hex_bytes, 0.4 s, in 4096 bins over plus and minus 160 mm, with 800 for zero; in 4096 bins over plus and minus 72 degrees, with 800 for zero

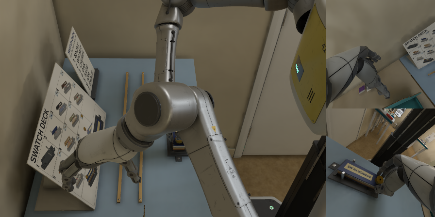R 80 1012 811, 0 100 -1, 100 0 -7, 34, tips 15 26 134, 25 76 136, 7 76 135, -11 44 71. L -98 597 387, 0 100 0, 100 0 2, 104, tips 9 10 133, 25 -112 135, 6 -113 135, -11 -113 131. Base. Camera 1076, 2 73 69, 100 -2 0

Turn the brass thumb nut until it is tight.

7EF7FF8017F68014B5C918098347FF8007B18008007AA8008008008007F6802801800800800000800800800800800800800800800800800800800800800
